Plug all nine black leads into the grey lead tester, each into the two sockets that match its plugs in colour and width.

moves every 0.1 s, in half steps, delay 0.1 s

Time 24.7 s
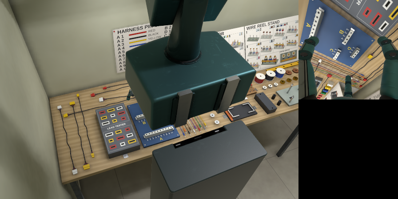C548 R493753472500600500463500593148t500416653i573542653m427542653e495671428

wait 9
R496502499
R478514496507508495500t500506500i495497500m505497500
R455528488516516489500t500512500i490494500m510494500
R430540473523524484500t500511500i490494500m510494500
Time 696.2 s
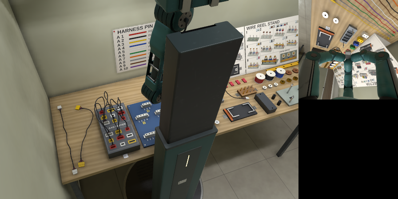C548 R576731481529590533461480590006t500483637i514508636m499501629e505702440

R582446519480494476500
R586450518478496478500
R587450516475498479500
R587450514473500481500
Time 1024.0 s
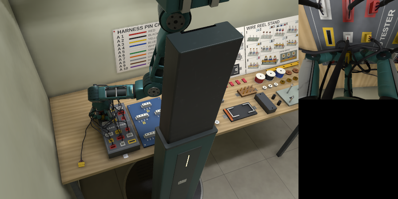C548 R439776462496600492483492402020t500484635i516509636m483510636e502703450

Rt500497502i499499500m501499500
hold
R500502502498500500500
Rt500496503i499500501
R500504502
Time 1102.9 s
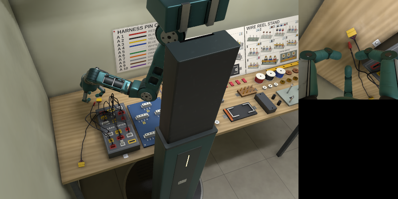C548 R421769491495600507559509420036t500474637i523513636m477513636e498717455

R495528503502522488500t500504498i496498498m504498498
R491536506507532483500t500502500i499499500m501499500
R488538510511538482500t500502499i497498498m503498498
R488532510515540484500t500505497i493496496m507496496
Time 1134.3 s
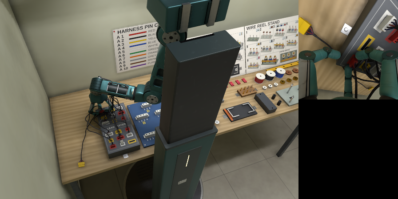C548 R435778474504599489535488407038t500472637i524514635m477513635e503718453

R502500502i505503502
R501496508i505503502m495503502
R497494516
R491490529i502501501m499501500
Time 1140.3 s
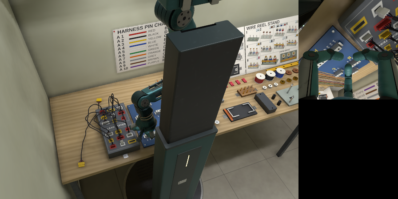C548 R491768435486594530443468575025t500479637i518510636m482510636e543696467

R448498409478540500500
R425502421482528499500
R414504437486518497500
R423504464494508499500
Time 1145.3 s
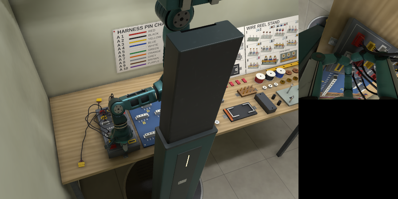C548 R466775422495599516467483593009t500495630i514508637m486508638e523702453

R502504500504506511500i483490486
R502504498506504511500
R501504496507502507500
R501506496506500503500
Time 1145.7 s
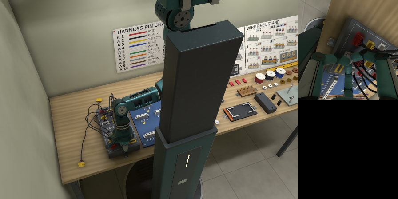C548 R466775422489598519471478593008t500496630i514508637m486508637e526701454

R501506496
R503504494498498500500
R503504492494496499500
R504504491
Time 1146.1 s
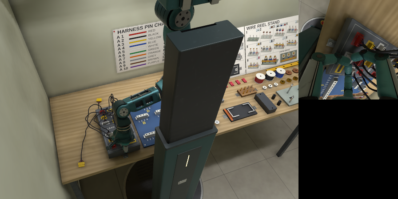C548 R466775421487597521471476593008t500496630i514508637m486508637e526701455

R503504492496498499500
R501504494496498499500t500501500i482489486m519489486
hold
hold
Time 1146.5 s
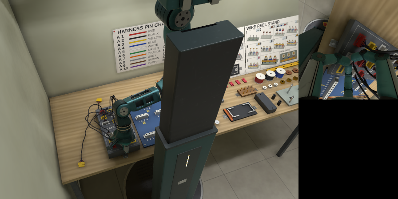C548 R467775420487598518469479593008t500496630i514508637m486508637e526701455

Ri482490487
Rt500500501m518489487
Ri483490488m518490487
Rm517490487
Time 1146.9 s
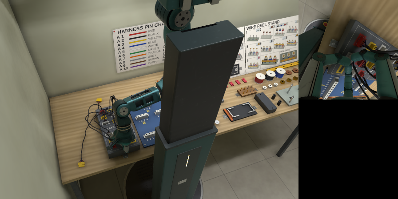C548 R467775420487598518469479593007t500497630i514508637m486508638e526701455

Rt500499501i485491490m516491489
R500506498502500500500
R500508498t500498502i486492491m515491491
R500510498502500500500
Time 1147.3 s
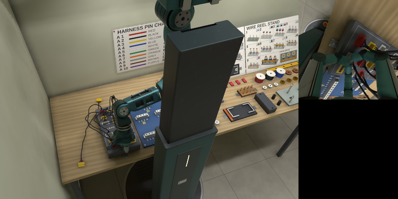C548 R467775420487597518469478593008t500496631i514508638m486508638e526701455

R500510500i487492491m514492491
R500512500i487492492
R500512500i487493492
R500514500t500499500m513492491
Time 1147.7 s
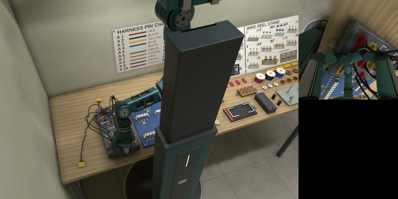C548 R467776420487597519470477593009t500494632i514508638m486508638e526701455

R500514500i488493493m513493492
R500514500
R500512500i489493493
R500514502i488493492m513493492
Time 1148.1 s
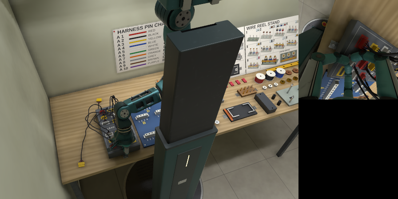C548 R467778420486597519470477593008t500494633i513508637m487508637e526701455

R500514502t500501500
R500514500i487492492m514492492
Rt500502499i486492491m515492491
Rt500501499
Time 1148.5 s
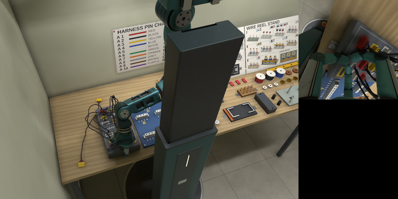C548 R467778420486597519470477593008t500494632i513508637m487508637e526701455

Rm514492492
Ri487492492
Rt500499500
Rt500499501m513492492
hold
Rm514492492
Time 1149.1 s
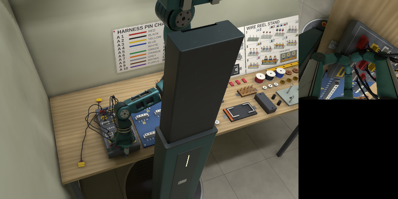C548 R467778420486597519470477593008t500495632i513508637m487508637e526701455

Rt500501500
hold
hold
hold
Rt500499500i488493492m513492493
Ri488493493m513493493
hold
hold
Ri487492492m514492492
Rt500501500
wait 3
Rt500499500i487493492m513492493
Ri488493493
Rm512493493
Rm513493493
Ri487492492m514492492
Rt500501500
Rt500501499i486492491
hold
hold
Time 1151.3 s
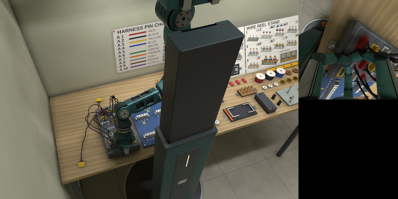C548 R467778420486597519470477593007t500495632i513508637m487508636e526701455

hold
Rt500500501
hold
hold
Ri487492492
R498500500500500500500t500499500i487493492m513492493
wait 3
R500500500
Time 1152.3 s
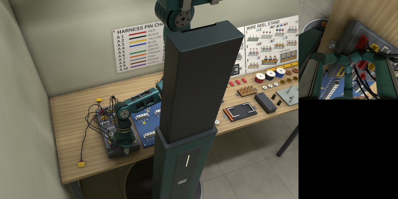C548 R467778420486597519470477593007t500494632i513508638m487508638e526701455

hold
Rm513492491
hold
hold
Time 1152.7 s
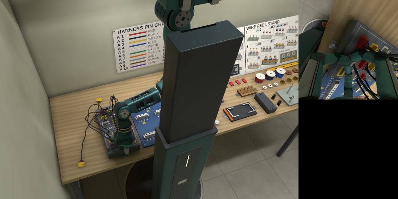C548 R467777420486597519470477593007t500494632i513508638m487507638e526701455

R500508502498500500500i488493492m512493492
R500514502494500497500t500494502i495497495m505497495
R500514502492498497500t500487504i503502498m497502498
R500510502491498496500t500485504i506503500m494504500
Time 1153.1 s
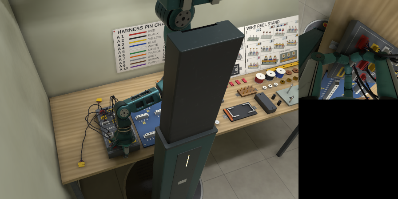C548 R467778420487598517469480593010t500491634i513508636m487508636e526701455

R500508502489498496500t500486504i507504500m493504501
R500508500491500496500t500487505i506504501m494504502
R502508500494500497500t500489505i502501500m495503502
Rt500489506m495503502
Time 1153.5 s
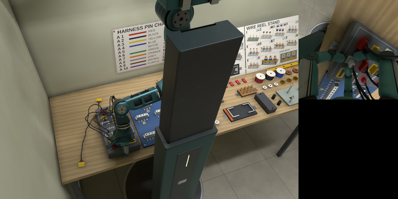C548 R466778420489599509469488594026t500481633i520512636m482510635e526701454

Rt500490506
Rt500491507m496502503
R504506499504500501500t500495505i499499500m498501502
R504496499514500503500t500501502i495497498m504498499
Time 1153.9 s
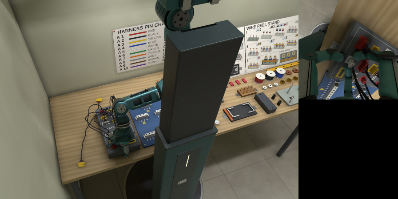C548 R466778420489599508468489594029t500478634i520511636m480512636e526701454

R504486499523502506500t500504499i492495495m508495495
R500474500522500500500t500507498i491495495m510494494
R497470504516498493500t500498502i504502502m498501502
R497480504509500494500i506503504m495503504
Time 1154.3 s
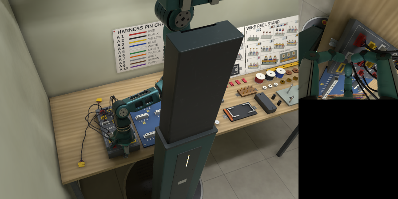C548 R467774420489597522468476592015t500483633i513507633m487508632e525702454

Ri506504504m494503504
R500498500
hold
R500500500t500505500i497498500m503499500
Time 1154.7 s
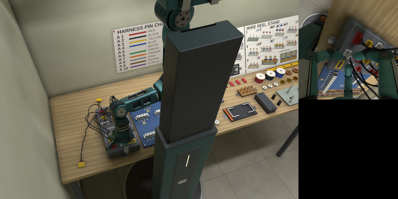C548 R466772421491597525468474591028t500478637i519511637m481511637e523702454

Rt500510500i492496500m508496500
R500500500498498500500t500502499i497499499m502499499
Rt500507495i490494493m510494493
Rt500503500i496498500m504498500
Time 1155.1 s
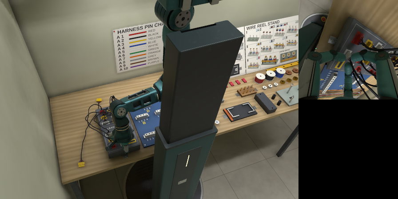C548 R466772421491597524467475591016t500484636i514508636m485508636e523702454

hold
Rt500502502i503502503m497502503
Rt500504497i494496496m506496496
Rt500510492i485491488m515491488
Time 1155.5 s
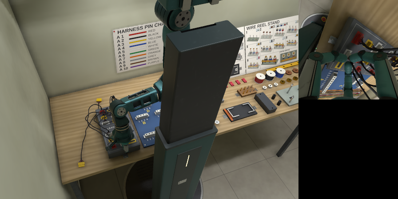C548 R466772421491597524467475591009t500489636i511507636m488507636e524702454

Rt500500501i501500501m499500501
Rt500500501i494497496m506497496
Rt500503499i488493491m512493491
Rt500506495i487493489m513493490
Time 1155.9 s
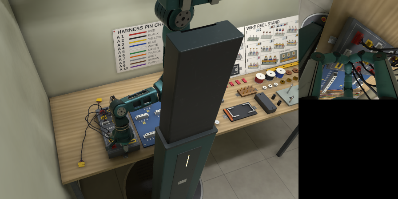C548 R466772421491597524467475591005t500492634i510506636m489506636e524702454

Rt500503497i489494491m511494491
Rt500494505i499499501m502499501
Rt500494505
hold
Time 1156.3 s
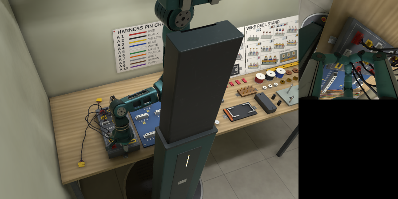C548 R466772421491597524467475591005t500492634i510506637m489506636e524702454

R500506500i498499500m503498500
R500510500
R500510500i497498499m503498499
R500510500i497498498
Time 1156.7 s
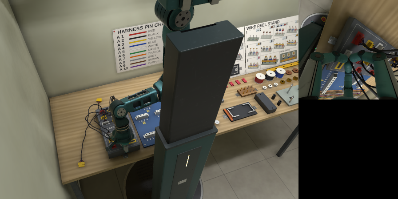C548 R466773421491597524467475591006t500490637i511506638m490506638e523702454

R500512500m503498498
R500514500i496498498
R500514502
R499516504
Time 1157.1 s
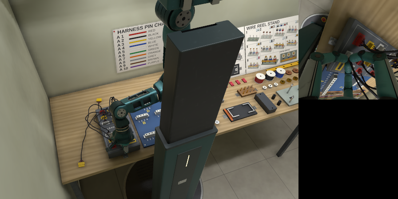C548 R466774421491597524467475591007t500490637i511506637m490506636e523702453

R499518504i495497498m504498499
R500516502
R500514502
R500516502m505497500
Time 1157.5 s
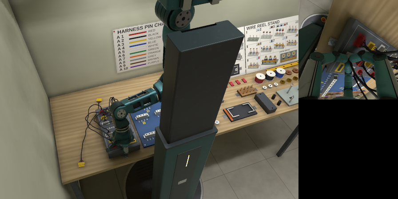C548 R466775421491597523467475591007t500490637i511506636m489506636e523702453

R500518502i494497499m505497500
hold
hold
R500514502t500493500i500500501m499500501
R500508502t500489500i505503501m494503501
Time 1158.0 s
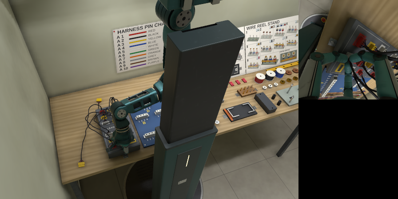C548 R466775421490597523467475591007t500490637i511506636m489506636e523702453

R500504500i507504501m493504502
R500500500i508504501m492505502
R500494500i507504501m494504501
R500492500m498501500
